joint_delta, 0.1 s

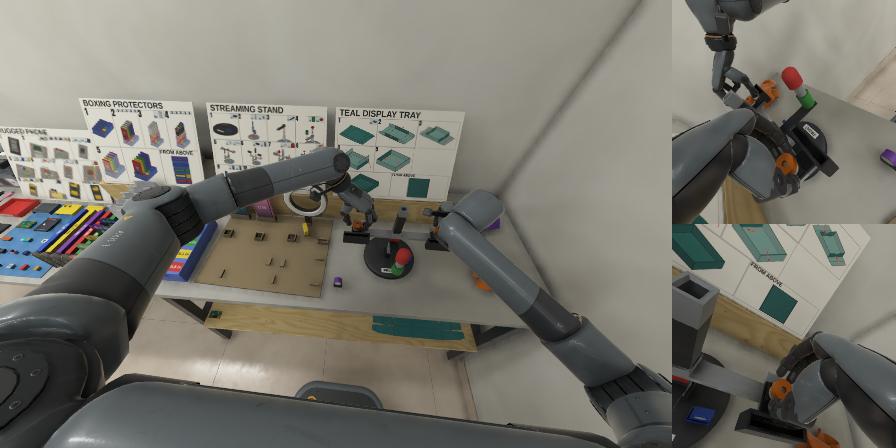R joints 16 46 -29 113 18 -78 56, 580 -259 177, 0 0 -100, 97 -23 0, 31, tips 16 23 123, 26 70 124, 6 71 125, -13 40 64. L joints 64 36 -64 81 101 -63 -53, 577 -10 177, 0 1 -100, 18 98 1, 31, tips 17 -23 124, 26 -70 125, 6 -71 124, -13 -40 66. Torso joints 757. Head 6 50. Camera 127 8 707, 64 7 -77, 10 -99 0

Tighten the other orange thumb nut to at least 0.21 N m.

R499501501500501501499501t499500500i500499500m500501500r500500500 L500500500500500500500501t500500500i500501500m500500500r500500500
